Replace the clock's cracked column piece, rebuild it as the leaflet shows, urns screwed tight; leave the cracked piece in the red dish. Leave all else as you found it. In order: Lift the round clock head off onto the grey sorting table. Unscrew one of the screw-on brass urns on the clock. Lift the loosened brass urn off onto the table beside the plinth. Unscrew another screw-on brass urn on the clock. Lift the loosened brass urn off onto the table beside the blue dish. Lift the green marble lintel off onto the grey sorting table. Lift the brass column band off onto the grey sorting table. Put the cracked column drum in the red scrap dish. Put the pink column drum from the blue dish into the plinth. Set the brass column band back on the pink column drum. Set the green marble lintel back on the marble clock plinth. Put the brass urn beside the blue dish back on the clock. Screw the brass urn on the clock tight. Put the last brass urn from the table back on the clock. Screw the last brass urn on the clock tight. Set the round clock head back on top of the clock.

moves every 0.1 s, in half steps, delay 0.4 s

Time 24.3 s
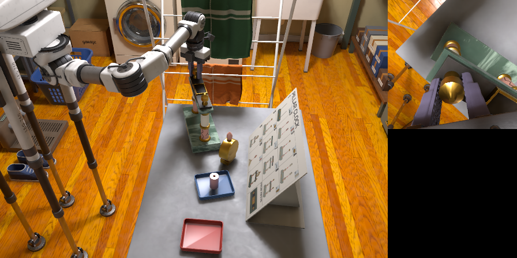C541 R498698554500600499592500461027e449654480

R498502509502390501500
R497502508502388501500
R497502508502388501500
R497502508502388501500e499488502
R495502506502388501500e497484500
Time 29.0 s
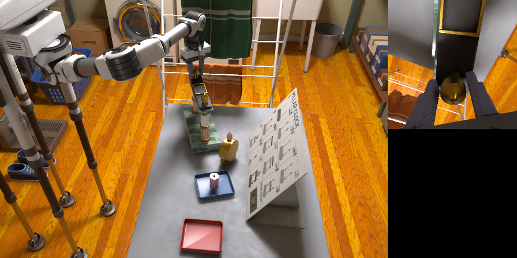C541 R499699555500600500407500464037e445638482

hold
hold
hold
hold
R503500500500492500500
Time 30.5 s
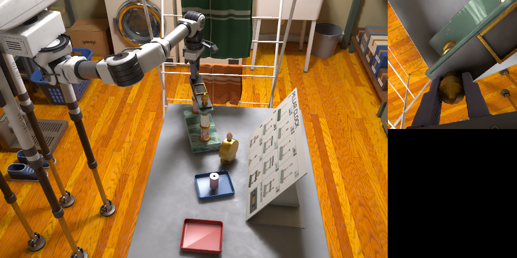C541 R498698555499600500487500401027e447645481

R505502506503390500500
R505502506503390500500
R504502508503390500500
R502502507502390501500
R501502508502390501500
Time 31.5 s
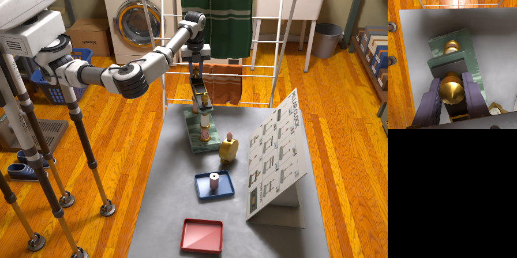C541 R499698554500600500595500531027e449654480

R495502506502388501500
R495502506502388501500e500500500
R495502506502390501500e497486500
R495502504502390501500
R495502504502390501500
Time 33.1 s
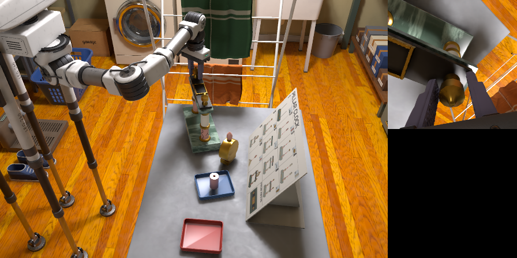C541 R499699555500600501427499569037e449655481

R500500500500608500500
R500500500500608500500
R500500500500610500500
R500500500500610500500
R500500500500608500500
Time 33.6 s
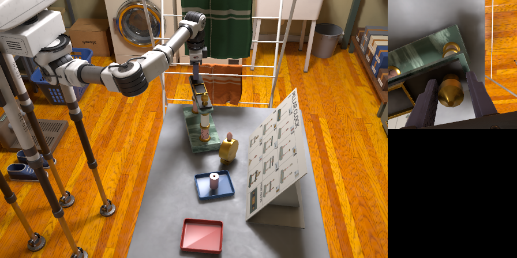C541 R499699556500600500517500599037e448651481

R500498500500608500500
R500500500502608501500
R500500500500608500500
R500500500500608500500
R499500502500608500500
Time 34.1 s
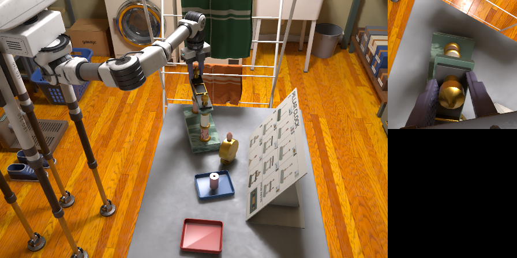C541 R499699555500600500593500538037e447645481

R500500500500608500500
R500500500500608500500e500498500
R500498500502608501500
R500500500502610501500e500500500
R500500500499610502500e503510500
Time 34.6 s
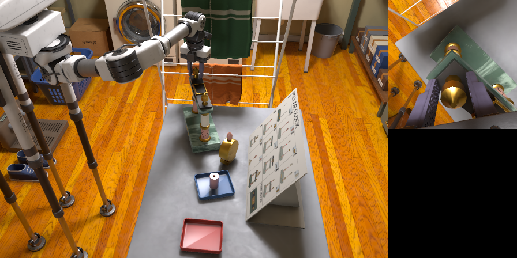C541 R499699555500600500582500442037e445638482

R499500502499608502500
R502500501500608500500e499494502
R500500500500608500500e501504498
R500500500500608500500
R501500498499608502500e502502501
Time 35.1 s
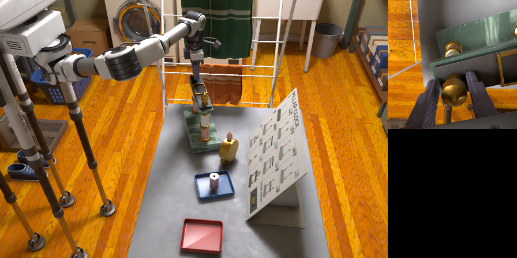C541 R498699555499600501494501400037e445639482

R500500500499602502500e504512498
R500502500500564500500
R500500500500524500500
hold
R500500500500500500463
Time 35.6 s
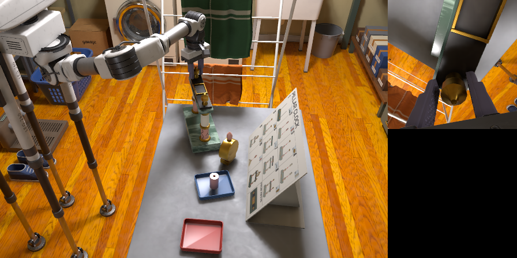C541 R499698555499600500413500451037e446640482

hold
hold
hold
hold
hold
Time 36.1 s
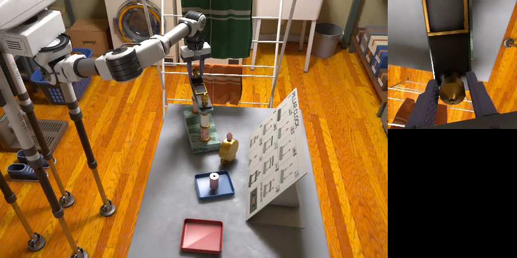C541 R499699555499600500405500468037e446640482

R502500501500492500500
R502500501500454500500
R502500501500414500500
R503500500501394498500
R503500500501390498500
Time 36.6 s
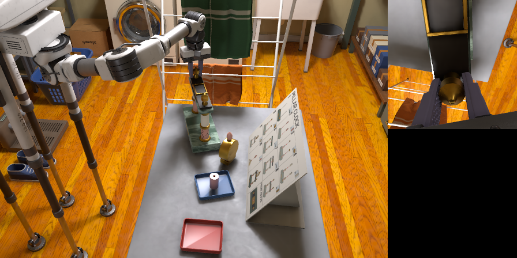C541 R498699555499600500406499467027e446640482

R504500501501390498500
R504500501501390498500e507528498
R505500504501390498500
R505500504501390498500
R505500504503390500500
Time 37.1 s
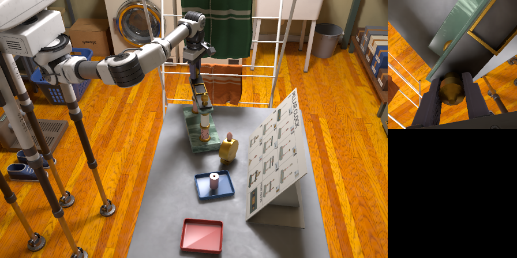C541 R498699555499600500468500405027e447645481

R505500504503388500500
R504500505503388500500
R504500505503390500500
R502500507503390500500
R502500507503388500500
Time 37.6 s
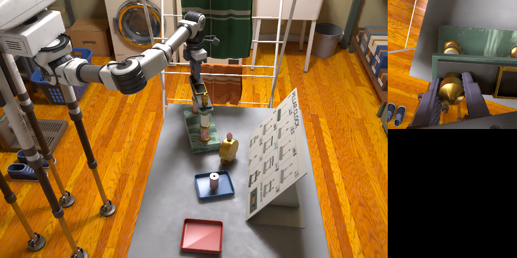C541 R498698555499600499563500422027e448651480

R501500508503388500500
R501500508502390501500e500496503
R500500507502390501500
R500502507502388501500
R497502508502388501500
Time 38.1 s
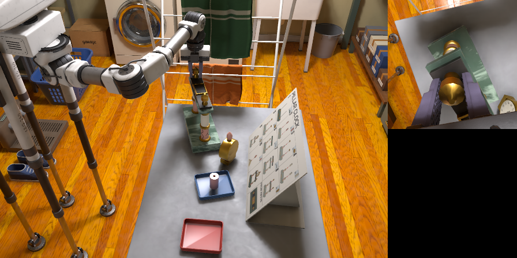C541 R499698554500600500599500512027e449655480

R497502508502388501500
R497502508502388501500e499488502
R495502506502388501500e497482500
R496502505502390501500
R495502504502396501500
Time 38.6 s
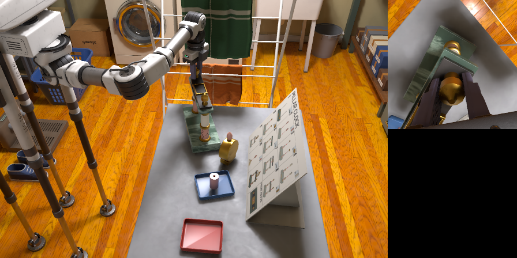C541 R499698555500600500543500590027e449656481

R496502502500434500500
R496502502500474500500
hold
hold
R496496502
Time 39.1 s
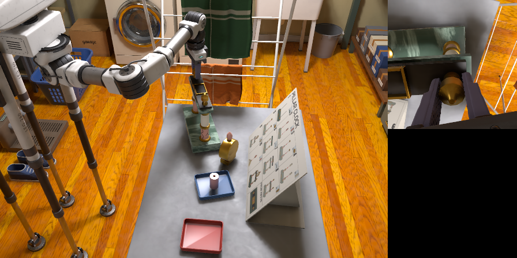C541 R499698555500600500458500591027e449655481

R496490502
hold
hold
hold
R497486500
R494474501
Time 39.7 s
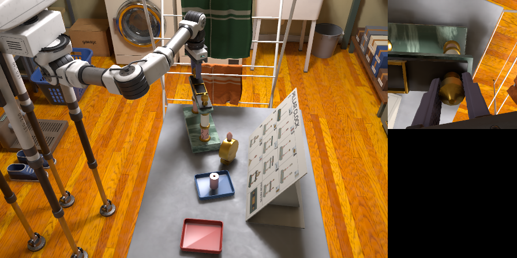C541 R499697555500600500456500590027e449654481

R484470508
R472478517e495468504
R447496523500502500500e486460495
R425514523500508500500
R418536508500518500500
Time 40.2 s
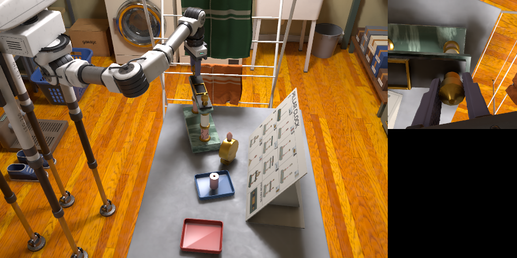C541 R498693556500600501456499590027e449652481

R424554490502526501500
R440568470502530501500
R454576455500532503500
R467582447499532502500
R478586446500532500500
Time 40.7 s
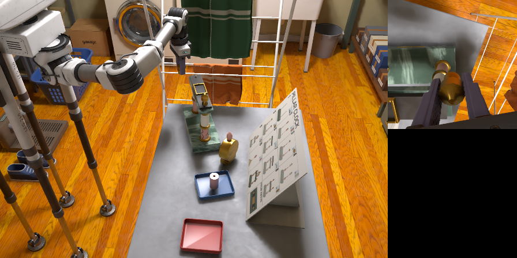C541 R480699559500600500467500594027e444649475

R489590449500530500500
R497594455500530500500
R499598464500532500500
R499598474500530500500
R499588484498524499500
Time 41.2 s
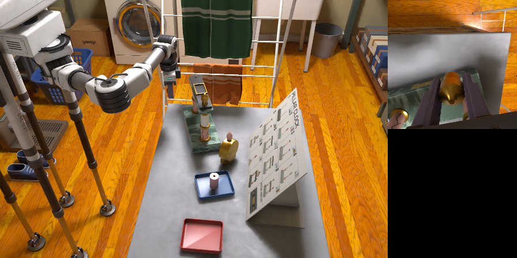C541 R471722546499600500495500600027e435658463

R500574493498518499500
R500558500
R500544500
R500530500
R500520500
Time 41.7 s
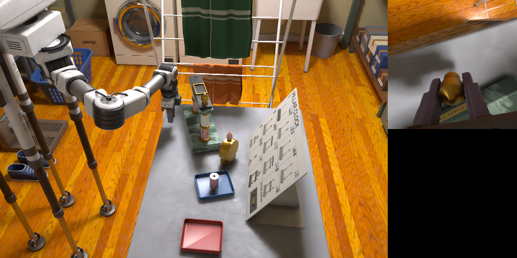C541 R471746540499600500520500598027e432670460

R500510500
hold
hold
R500506500
R500504500500500500523
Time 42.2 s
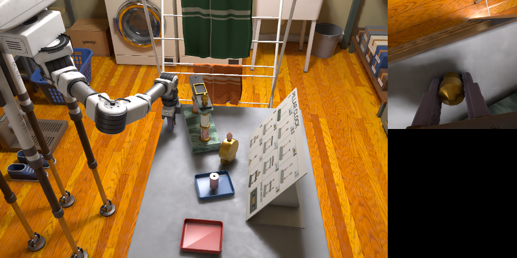C541 R471753540500600500520500598027e433673460

hold
hold
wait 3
R500498500
hold
hold
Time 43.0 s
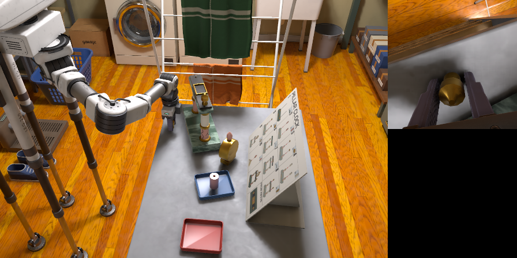C541 R471753540499600500520500598047e433673460

hold
R500486500
R500470500
R500450500
R500432500e495472494
R498416499
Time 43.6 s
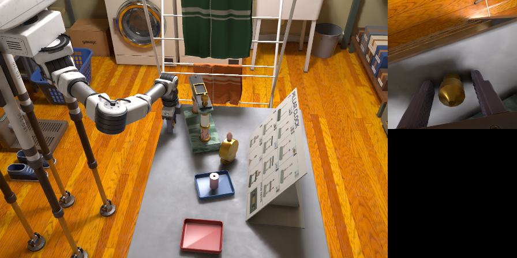C541 R471752540500600500520500598050e433673460

R498404499
R499398502
R500396500
R500396500
R500396500
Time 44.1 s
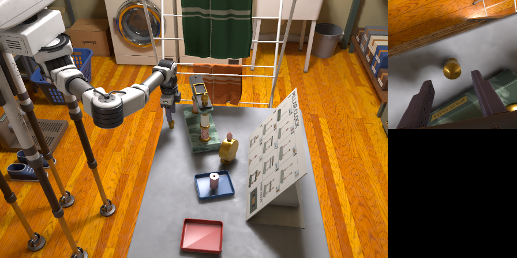C541 R471733540500600500521500598050e431663459

R500398500
R500398500502500501500
R500402500
R500412500
R500436500
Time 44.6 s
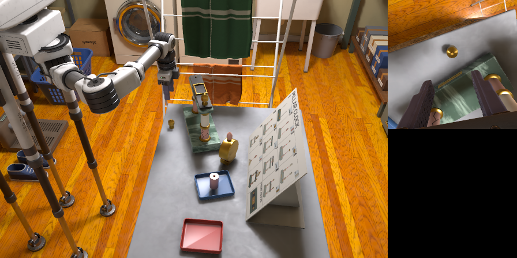C541 R471705540500600500520500598050e429649459

R501460498
R501482498
hold
R500500500
hold
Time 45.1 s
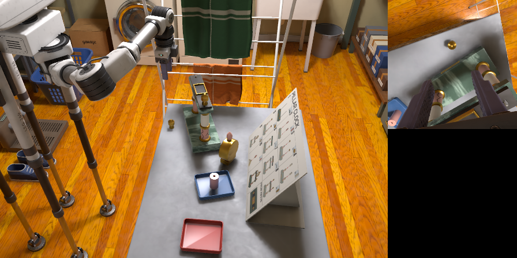C541 R471685540500600501520499598050e427640461

hold
R506498499500506500500
R518496493500518500500e503504502
R531492486500534500500e505506504
R547486475501550498500e505506504
R560482468501566498500e508506503
R567482458501580498500e509506504
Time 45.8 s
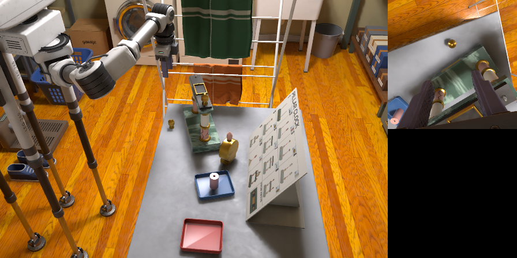C541 R473684539500600500526500596050e428640462

R572482449501588498500e509508504
R572484442500592500500e511510506
R569486439500594500500e510504507
R560488438500590500500e508504506
R550490440500582500500e508508503
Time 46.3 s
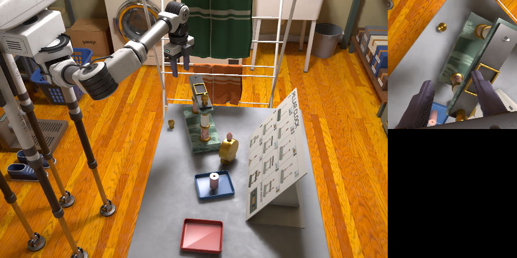C541 R489679529501600501579499562050e430642463

R540492448499570502500e509508504
R530496460499554502500e506502505
R519498472499538502500e505502504
R509498484500520500500
hold
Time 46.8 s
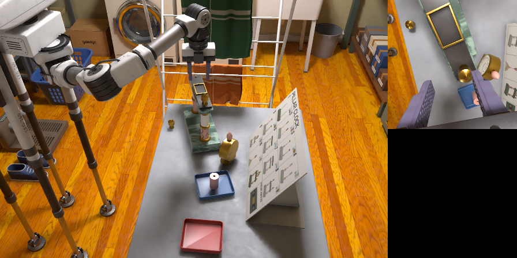C541 R504676513500600500599500488050e432644464

R501502498
R500500500498500499500
R500500500
R500502500500498500500
R500508500500494500500e494494498
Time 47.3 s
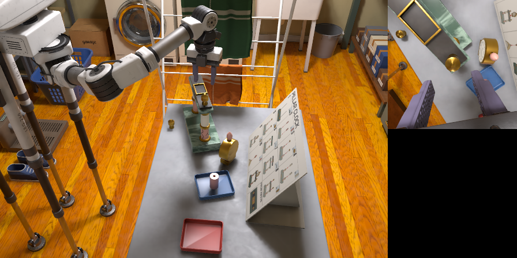C541 R507676510500600500595500470050e433644464

R500518500500488500500e492490497
R500530500500478500500e494496495
R502540501500474500500
R502552501500478500500
R500560500500484500500
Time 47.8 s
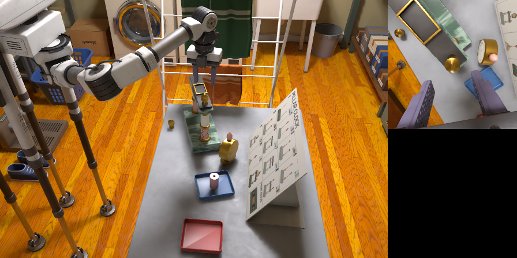C541 R507678509500600500597500474050e432643464

R501562498
R501554498
R501542498
R500528500
R500514500
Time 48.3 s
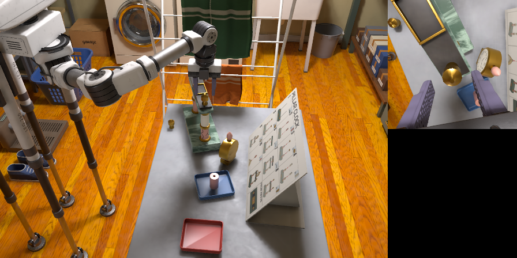C541 R507692510500600500600500491050e432649462

hold
hold
R500500500500500500460
R500500500500500500460
R500500500500500500460
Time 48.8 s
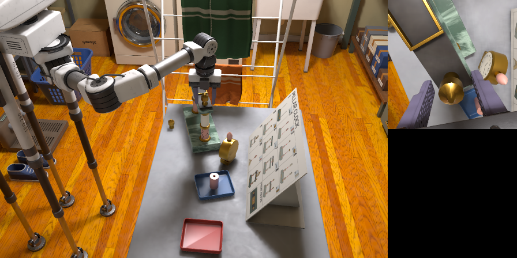C541 R507698509500600500600500491050e431652461

R500498500500500500460
R500498500500500500470
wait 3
R502500501498462499500
R502500501498422499500
R500500500500406500500
R500500500500406500500
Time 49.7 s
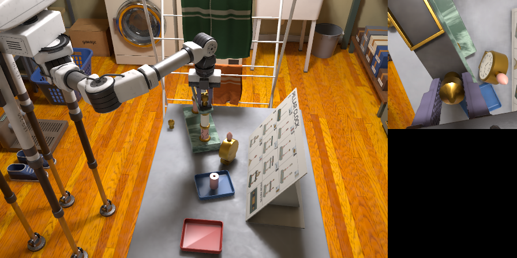C541 R507698509500600500600500491027e431652461

R500500500500406500500
R500500500500406500500
R500500500500406500500
R500500500500406500500e497488500
R498500499499406502500
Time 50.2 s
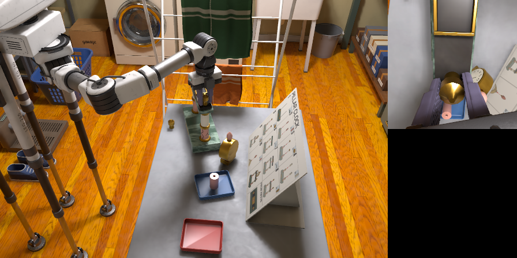C541 R507698509500600499581500558027e432655461

R498500499499406502500
R498500499499406502500
R498500499499412502510
R498500496499444502500
R498500496
